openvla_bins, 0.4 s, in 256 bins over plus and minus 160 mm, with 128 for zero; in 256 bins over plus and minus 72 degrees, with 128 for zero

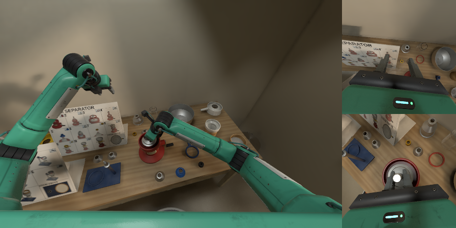R -132 125 692, -48 44 76, 40 -65 64, 21. L -335 -113 629, -7 24 97, 99 -11 10, 56. Base. Camera 761, 0 -70 -72

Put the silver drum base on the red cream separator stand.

128 129 127 128 109 108 24 128 128 128 128 128 128 129 128 128 128
